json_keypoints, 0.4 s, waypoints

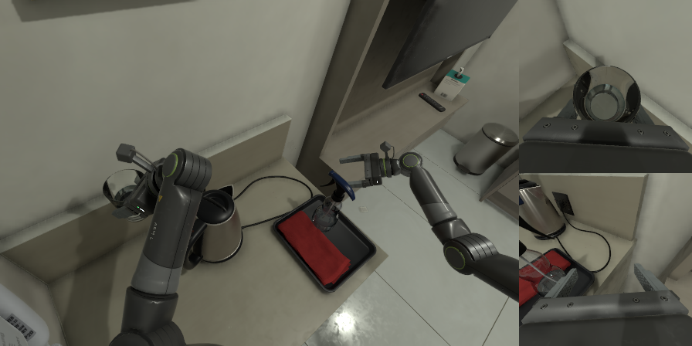R 714 10 839, 26 82 -50, 95 -31 0, 105. L 507 634 1012, 24 66 -71, 94 -35 0, 77. Camera 148 446 1531, 63 -15 -76, -10 -99 11
{"right": {"points": [682.7, -89.0, 899.1, 654.7, 29.0, 839.2, 773.8, -9.2, 838.8]}, "left": {"points": [477.7, 554.9, 1097.4, 552.3, 617.2, 1012.0, 461.6, 650.7, 1012.0]}}

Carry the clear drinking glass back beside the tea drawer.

{"right": {"points": [682.4, -89.2, 899.3, 654.5, 28.9, 839.4, 773.6, -9.3, 839.1]}, "left": {"points": [452.0, 649.2, 1008.4, 488.1, 738.3, 923.0, 396.2, 727.9, 923.4]}}
